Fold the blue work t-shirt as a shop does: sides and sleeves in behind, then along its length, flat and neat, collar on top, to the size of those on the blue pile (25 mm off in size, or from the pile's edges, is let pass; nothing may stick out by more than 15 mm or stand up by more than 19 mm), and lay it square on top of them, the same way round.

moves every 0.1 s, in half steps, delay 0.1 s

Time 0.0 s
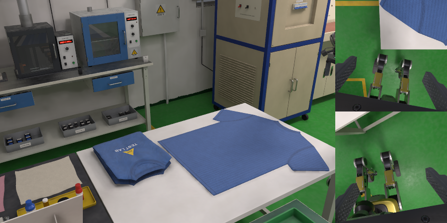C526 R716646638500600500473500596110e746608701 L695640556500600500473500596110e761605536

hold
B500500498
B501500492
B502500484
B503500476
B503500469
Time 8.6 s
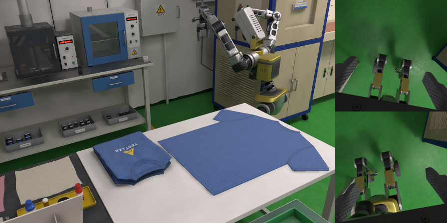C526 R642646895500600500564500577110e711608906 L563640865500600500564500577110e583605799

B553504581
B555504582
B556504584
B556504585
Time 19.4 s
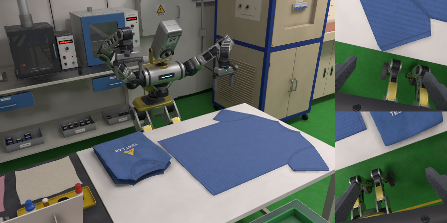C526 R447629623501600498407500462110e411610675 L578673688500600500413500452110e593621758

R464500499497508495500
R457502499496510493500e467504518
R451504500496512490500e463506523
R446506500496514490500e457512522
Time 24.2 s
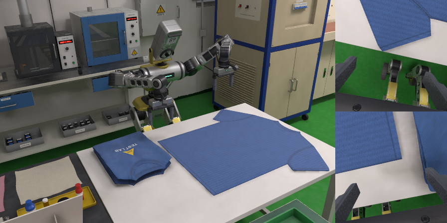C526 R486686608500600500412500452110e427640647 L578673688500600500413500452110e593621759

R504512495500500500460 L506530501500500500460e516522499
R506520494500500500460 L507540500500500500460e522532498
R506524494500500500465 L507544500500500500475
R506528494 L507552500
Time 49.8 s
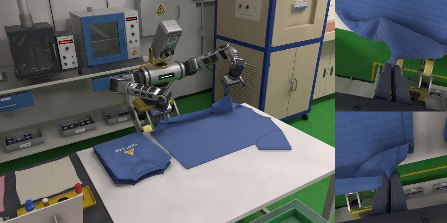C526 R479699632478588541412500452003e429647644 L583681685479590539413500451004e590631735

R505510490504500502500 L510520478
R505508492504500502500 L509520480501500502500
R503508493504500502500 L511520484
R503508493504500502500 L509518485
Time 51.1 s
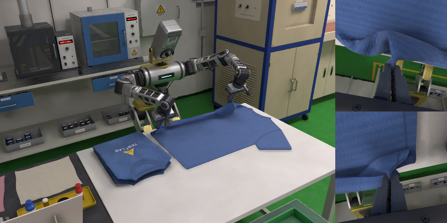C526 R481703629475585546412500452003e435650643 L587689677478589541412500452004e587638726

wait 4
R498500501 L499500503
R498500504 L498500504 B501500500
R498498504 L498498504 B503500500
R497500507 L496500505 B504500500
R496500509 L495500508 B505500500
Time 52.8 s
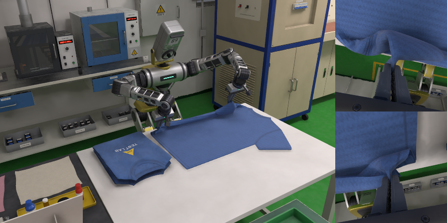C526 R480703629474585546413500452003e431648637 L587689677478588541412500452004e595634727

R488500522 L489500521 B513500500
R489500523 L488500522 B513500500
R487500525 L487498525 B513500500
R487500525 L486498527 B514500500
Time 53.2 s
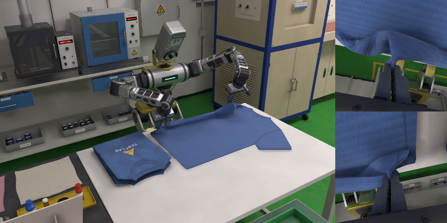C526 R481702629475585546412500452003e430648634 L587689677478588541412500452004e598633726

R485500526 L486500527 B515500500
R486500527 L485500526 B516500500
R485500528 L486500527 B516500500
R485500528 L486500527 B516500500
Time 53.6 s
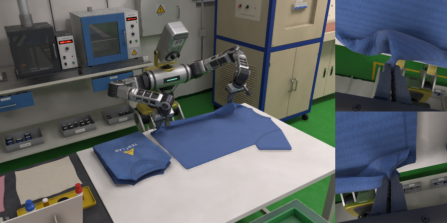C526 R481703629475585546412500452003e428648630 L587689677478588541412500452004e604632726

R485500528e477494509 L485500528e507490526 B517500500
R485500528 L483500529 B517500500
R483500529 L484500531 B517500500
R484498531 L484500531 B517500500
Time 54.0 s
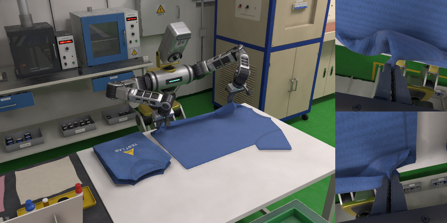C526 R481703629475585546412500452003e426648624 L587689677478588541412500452004e610631725

R484498531 L483498529 B518500500
R483500529 L485500528 B518500500
R485500528 L486500530 B518500500
R486500530 L484500531e502494527 B517500500
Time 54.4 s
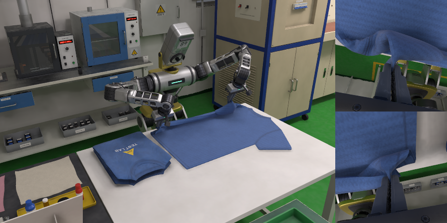C526 R481702629475585546413500452003e425649619 L587689677477588541412500452004e615631724

R484500531 L484500531 B517500500
R483500529 L484498531 B517500500
R485500528e479498511 L485500528 B517500500
R485500528e483496511 L485500528 B517500500
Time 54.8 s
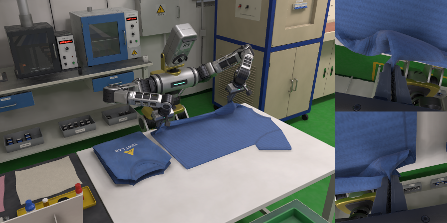C526 R481702629475585546412500452003e424649615 L587689677477588541412500452004e619630723

R485500528 L485500528 B516500500
R486500527 L486500527 B515500500
R486500527 L486500527 B515500500
R485500526 L485500526 B515500501
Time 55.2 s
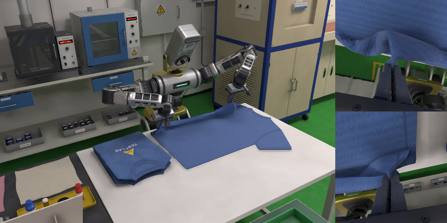C526 R481703629475585546412500452003e423649612 L587689677478588541412500452004e623631722

R487500525 L487500525 B514500501
R489500523 L489498523 B514500500
R489498523 L488498522e499498517 B513500499
R489500521 L488500519e498496515 B512500500
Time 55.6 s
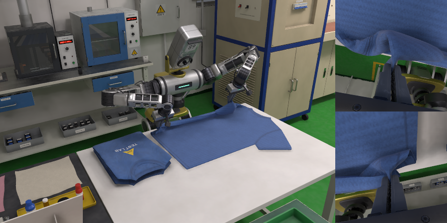C526 R481702629475585546413500451003e423651607 L587689677477588541412500452004e627631721

R488500519 L489500521 B511500500
R490500518 L491500520 B511500500
R492500517 L492500517 B510500500
R491500515 L492500514 B509500500
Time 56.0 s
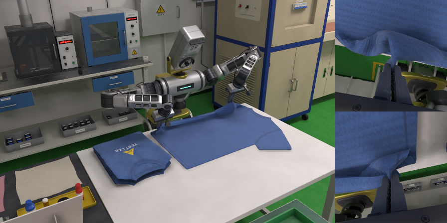C526 R481702628475585546413500452003e423652605 L587689677477588541412500452004e629632720

R492500514 L492500514 B508500500
R493500511 L493500511 B507500500
R495500510 L495500510 B506500500
R496500509 L496500509 B505500500
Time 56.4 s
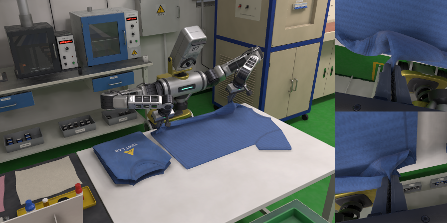C526 R481703628474585546413500451003e423652603 L587689677477588541412500452004e631633719

R497500507 L497500507 B504500500
R498500504 L498500504 B503500500
R498500504 L498500504
hold
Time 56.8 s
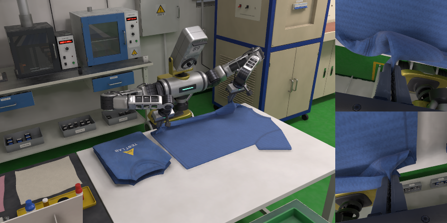C526 R481703628474585546413500452003e423653602 L587689677477588541412500452004e632633718

hold
hold
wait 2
R502502499503500501500 L503504493504500502500
R502502496507500503500 L507510489507500503500
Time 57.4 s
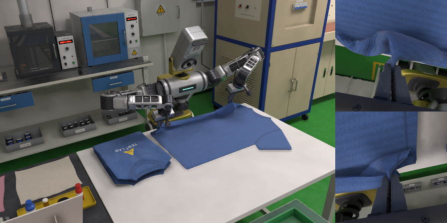C526 R481703628474585546413500452003e423653602 L587689677477588541412500452004e632633718

R501504494508500505500 L509514485508500505500
R501504494508500505500 L508514483508500505500
R503504493508500505500 L507514481509500504500
R503504493510500505500 L509516480510500505500
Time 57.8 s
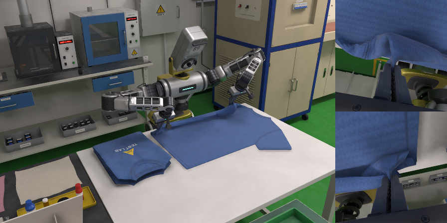C526 R482703627472581551412500452003e425653600 L589692673474585547412500452004e632634712

R503504493510500505500 L512518478511500507500
R505504492510500505500 L513518475511500507500
R505506490511500507500 L512520474513500506500
R505506490514500508500 L514520473514500508500e494506452
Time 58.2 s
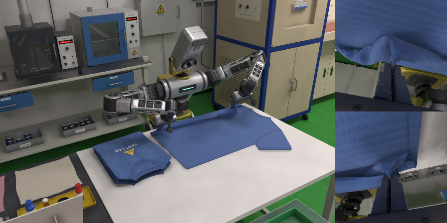C526 R482704626469577556412500452003e428653599 L591695669470579553412500452004e633635706

R505506490514500508500 L515522472514500508500e493508450
R504506488513500506500 L515522472514500508500
R506508487513500506500 L515522472514500508500
R507506489511500507500 L515520472514500508500
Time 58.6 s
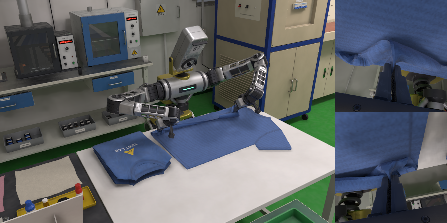C526 R483705624465569564412500452003e432654596 L594699663466571561413500452004e632637696

R507506489511500507500 L514520473513502506500
R507506489510500505500 L513518475513502506500
R504506488509500504500 L511516477510500505500
R505506490508500505500 L512514478510500505500
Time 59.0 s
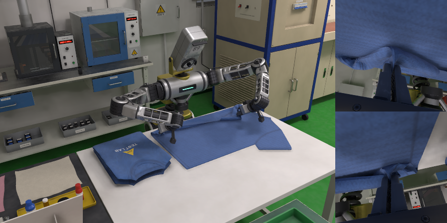C526 R485707621462561569412500452003e437656593 L597704658463563569412500452004e630642686

R504504491508500505500 L511514479509500504500
R504504491508500505500 L510514482508500505500
R505504492507500503500 L508512486508500505500e489512474
R505504492505500504500 L508510486507500503500
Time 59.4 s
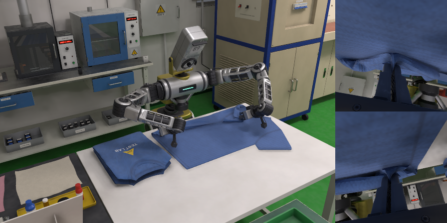C526 R486708619460555573412500452003e440657592 L600707653460556572412500452004e629647679

hold
R501504497500500500500
R500502500 L500500500500500500500
hold
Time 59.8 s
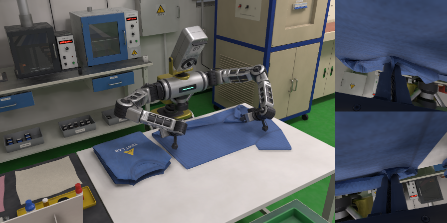C526 R487708618459553574412500452003e442658591 L601708651459553574412500452004e627648676

hold
R500502500500500500537 L500500500500500500536
hold
hold
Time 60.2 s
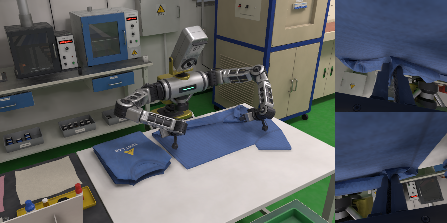C526 R487708618459553574412500452009e442658591 L601708651459553574412500452025e627648676

hold
hold
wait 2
R503496493499500498500e504492500 L503496493499500498500
R509490485495500496500e504488500 L508492483496500498500
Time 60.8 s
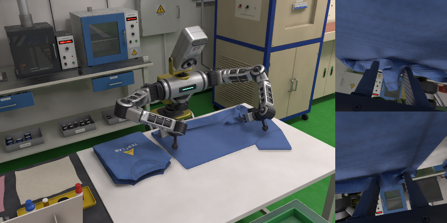C526 R487708618459553574412500452040e442658591 L601708651459553574412500452040e627648676

R514486477492500495500e509484499 L513486475493500497500
R515484472490500495500 L514482473491500496500
R516480469486500492500 L514478470486500492500
R517474466481500488500 L518474468481500488500
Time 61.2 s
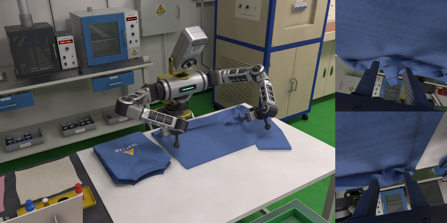C526 R489706614461558572412500452040e443655591 L603705647460557572412500452040e626647675

R516470464477500489500 L518470468478500488500
R516470464477500489500 L516468469477500489500
R515470467478500488500 L515468472477500489500
R512472469479500489500 L513470475479500489500
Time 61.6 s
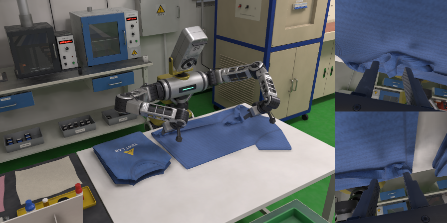C526 R493700606466571562412500452040e443651592 L607699640466571562412500452040e625642676

R509476476483500492500 L510474482483500492500e495472510
R508478479486500492500 L508476486486500492500
R504484488490500495500 L504484491491500494500
L502494496496500498500
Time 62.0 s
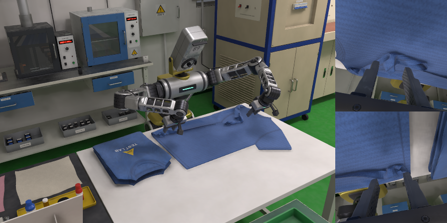C526 R495694601472581552412501452040e441647593 L609693636471581552412500452040e624636679

R502500499
hold
hold
L494504506499500498500
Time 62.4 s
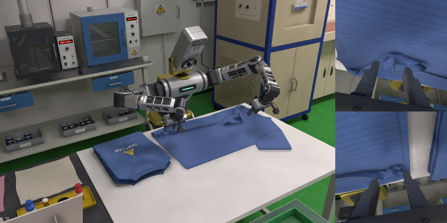C526 R495693600473582550412500452040e441647593 L610692635472582550412500452040e624636679

L489508516498498497500
L484510524495496496500
L484510524495494496500
L484510524495494496500
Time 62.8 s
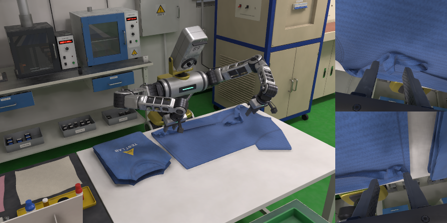C526 R495693600473582550412500452040e441647593 L607694639473584548413501450040e626635684

L484510524495494496500
L484510524495496496500
L486510523495496496500
L486510523495494496500e505492527
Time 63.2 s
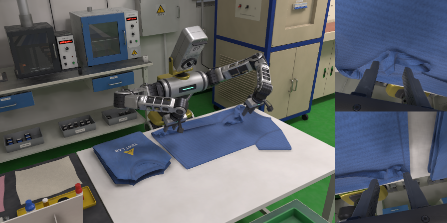C526 R495693600473582550412500452040e441647593 L604696644474586544415502447040e628634690

L484510524495494496500e509498530
L483512525495494496500e516512530
L484512524495494496500e516514530
L486512523494494494500
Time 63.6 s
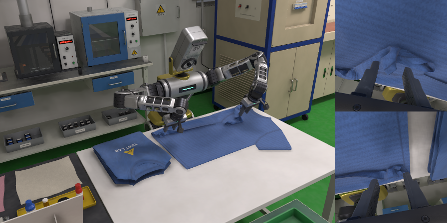C526 R495693600473582550412500452040e441647593 L600699649475589539418503443040e631635697

L486512523493494493500
L485512526494492494500e516518530
L484512524492492495500e516522530
L486514523492492495500
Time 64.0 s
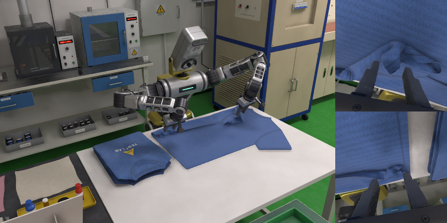C526 R495693600473582550412500452040e441647593 L597701653478591535421504439040e633637701

L486512523491492494500
L488512522493492493500
L487514520493492493500
L488514519493492493500
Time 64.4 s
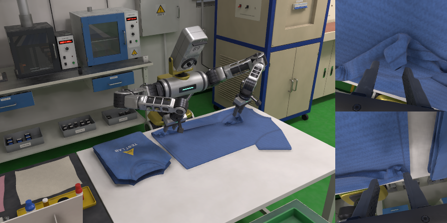C526 R495693600473582550412500452040e441647593 L594704659481594527425504434040e634639709

L488512519491492494500
L490510518490490492500e506514525
L491510515490490492500e508518524
L491510512491490494500e507514522
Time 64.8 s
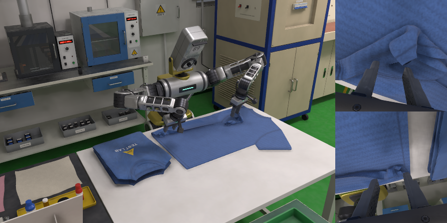C526 R495693600473582550412500452040e441647593 L592706662484597521429504430040e635640713

L491510512491492494500e503508517
L493510511492492491500
L495508510490490492500
L495506508490490492500
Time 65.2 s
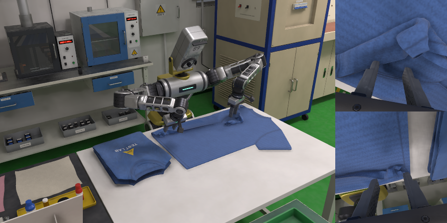C526 R495693600473582550412500452040e441647593 L590709665489598514434503425040e636642716

L497506507490490492500
L497506507492490491500
L499504506492492491500
L498502501493492493500
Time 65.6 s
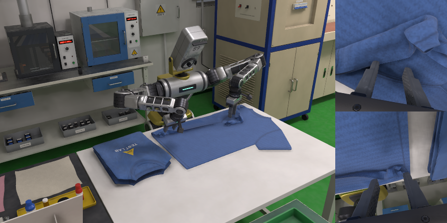C526 R495693600473582550412500452040e441647593 L589710667495600506440502420040e636643719

L502502499495494496500
L502500499496496498500
L503500498
L507500496
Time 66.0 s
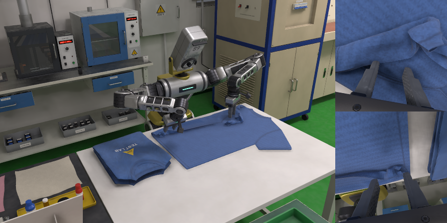C526 R495693600473582550412500452040e441647593 L589710667498600502444501417040e636643720

L510500494
L512500493
L514500492
L514500489
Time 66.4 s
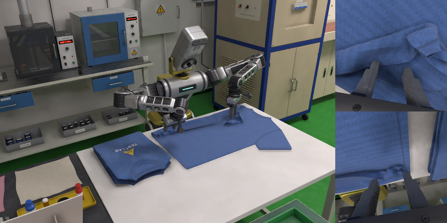C526 R495693600473582550412500452040e441647593 L591710665499600501444500417040e636644720

L516500488
L518502487
L519502488e504514502
L519500488e502512499
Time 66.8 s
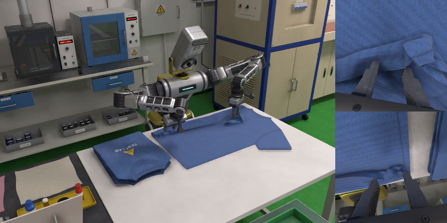C526 R495693600473582550412500452040e441647593 L595710663498600501444500417040e636645721

L519500486e501510494
L518500484e501504494
L519500486
L518500487
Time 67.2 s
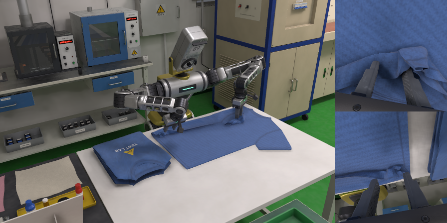C526 R495693600473582550412500452040e441647593 L599711660498600502444500417040e637647720

L518502487
L518500487
L518500487
L517500485
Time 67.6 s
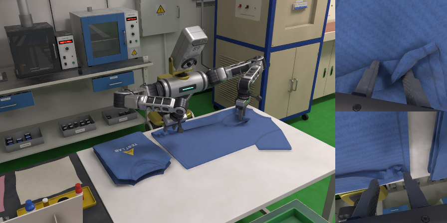C526 R495693600473582550412500452040e441647593 L603711657498600502444500417040e637647720

L517500485
L513500490
hold
L502500499
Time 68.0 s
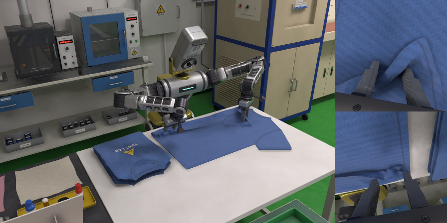C526 R495693600473582550412500452040e441647593 L606711655498600502444500417040e637647719

hold
hold
R494500506497500499500 L506500501
R490498514496500498500 L512500504
R486498516492500495500 L518500506499500498500
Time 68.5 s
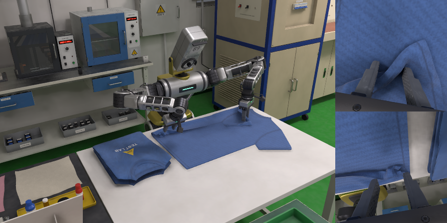C526 R495693601473583549412500452040e441647593 L607711655499600502444500417040e637647719

R486498516492500495500 L520500506
R486496518492500495500 L520498506
R484496519491500496500e473494517 L523498507499498498500
R482496521490500495500 L526498508
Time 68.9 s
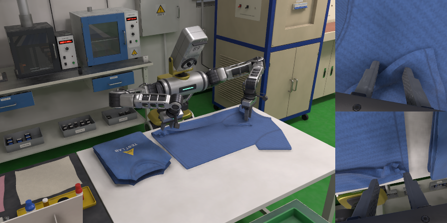C526 R492693605476587544412500452040e435647596 L611710656499600501444500417040e637649722

R482496521490500495500 L528498506
R483496522487500494500 L532496506
R481496523484500493500 L536494506499504498500
R483496525483500492500 L535490504
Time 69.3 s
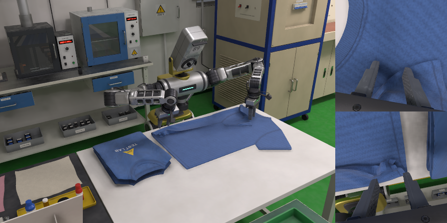C526 R488692609480591536412500452040e428647600 L618710658500600501445500417040e637652726

R483496522485500491500 L530486503500504500500
R486498518489500493500 L523484502500506500500
R487498517490500495500 L519480500500506500500e498492504
R489498516492500495500 L513478499500504500500
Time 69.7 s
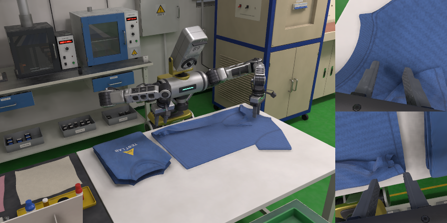C526 R484691614486596525412500452040e420650605 L624706658500600500441500420040e637652729

R490498514492500495500 L511474498500504500500
R492498510493500497500 L508474497500504500500
R494500509493500497500 L508472497500504500500
R494500506493500497500 L506474499
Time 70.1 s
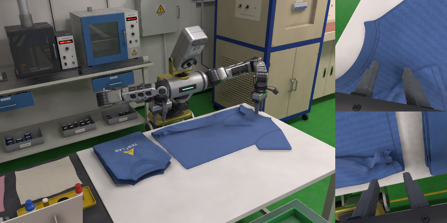C526 R482691616489597520412500452040e418651607 L626701658500600500439500421040e637651729

R494500506495500496500 L503474498500502500500
R496498505496500498500 L502476499500504500500
R498500504496500498500 L502478499
R499500503 L502486499
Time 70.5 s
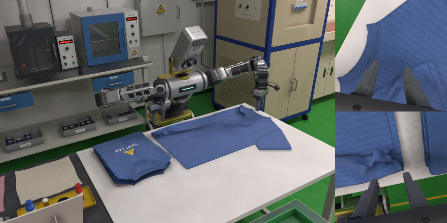C526 R481691617491598516412500452040e415652609 L627696658500600500437500423040e637650729

hold
L500500500
hold
R500500500500500500484 L498500501
R499500503501500502500 L487500501503500501500
R500500504 L476498503504502502500
